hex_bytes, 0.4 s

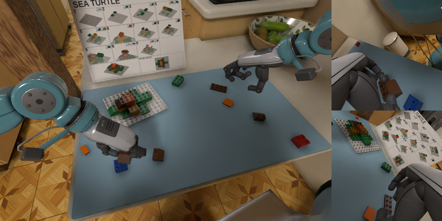R 225 334 354, 0 100 0, -75 0 66, 26, tips 16 18 106, 17 75 107, 7 44 74. L -102 387 157, -1 100 -1, -100 -1 9, 16, tips 17 -25 107, 18 -67 108, 6 -45 63. Base. Head -24 52. Camera 470, 0 79 61, 100 0 0

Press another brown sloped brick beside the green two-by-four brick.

800800800800800800BAA8008008008008008008008008005B08137AC7FD7FD26DFE7800800800800800800800800800800800800800800
